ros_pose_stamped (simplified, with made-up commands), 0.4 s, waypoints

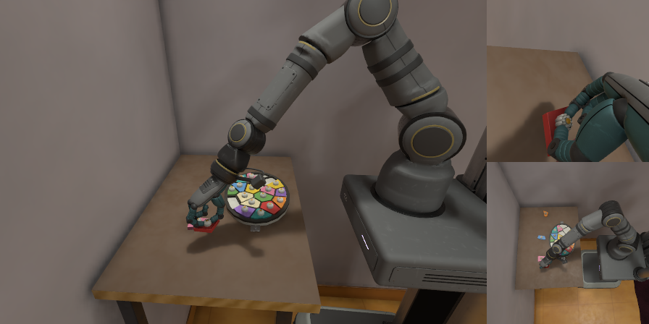R 514 90 902, 1 0 -100, 87 50 1, 6, tips 15 25 90, 15 50 92, 6 37 58. Base. Camera 383 513 1289, 9 -88 -47, -99 -10 -1
pose: {position: {x: 0.5137, y: 0.0900, z: 0.9019}, orientation: {x: 0.499, y: 0.866, z: 0.003, w: 0.003}}
gripper: {position: 0.0061}
thumb: {thumb_x: 0.0146, thumb_y: 0.0249, thumb_z: 0.0903}
index: {index_x: 0.0150, index_y: 0.0504, index_z: 0.0917}
middle: {middle_x: 0.0057, middle_y: 0.0368, middle_z: 0.0577}
base: {forward: 0.0000, left: 0.0000, turn_left: 0.000}

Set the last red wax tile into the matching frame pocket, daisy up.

pose: {position: {x: 0.4571, y: -0.0575, z: 0.9016}, orientation: {x: 0.650, y: 0.760, z: 0.002, w: 0.001}}
gripper: {position: 0.0027}
thumb: {thumb_x: 0.0145, thumb_y: 0.0268, thumb_z: 0.0895}
index: {index_x: 0.0153, index_y: 0.0474, index_z: 0.0905}
middle: {middle_x: 0.0057, middle_y: 0.0367, middle_z: 0.0584}
base: {forward: 0.0001, left: -0.0001, turn_left: 0.000}
